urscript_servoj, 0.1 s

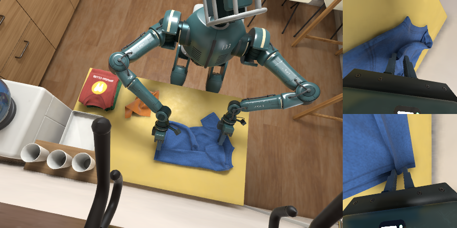R joints 96 36 -113 99 -127 55 -10, 587 -152 788, 61 3 -79, 80 -1 61, 18. L joints 104 43 -126 124 34 -61 15, 493 165 791, 68 -4 -73, 73 4 68, 20. Torso joints 261. Base. Camera 750 -115 1796, -33 -1 -94, -20 98 6
servoj([1.6742, 0.6356, -1.9708, 1.7357, -2.2223, 0.9658, -0.1662]) # right
rq_move(213) # right
servoj([1.8204, 0.7556, -2.2019, 2.1713, 0.6002, -1.0683, 0.2630]) # left
rq_move(208) # left
set_torso([0.261])
set_base([0.000, 0.000, 0.0000])

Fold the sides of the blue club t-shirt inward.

servoj([1.6882, 0.6266, -1.9656, 1.7137, -2.1338, 0.9801, -0.2251]) # right
rq_move(206) # right
servoj([1.8394, 0.7547, -2.2004, 2.1706, 0.6583, -1.0621, 0.2333]) # left
rq_move(200) # left
